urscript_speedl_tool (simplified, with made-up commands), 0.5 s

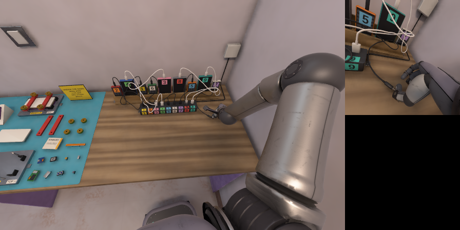R 220 596 450, -25 94 24, 57 -5 82, 8, tips 14 25 91, 15 53 92, 6 37 62, -8 34 55. Base. Head -15 53. Camera 1485, 0 80 60, 100 0 0

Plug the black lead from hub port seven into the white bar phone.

speedl(in_tool([0.007, -0.003, 0.030, 0.00, 0.00, 0.04]), a=5)
rq_move(230)
set_thumb([0.000, 0.000, 0.000])
set_index([0.000, 0.000, 0.000])
set_middle([0.000, 0.000, 0.000])
set_ring([0.000, 0.000, 0.000])
set_base([0.000, 0.000, 0.000])
set_head([0.00, 0.00])
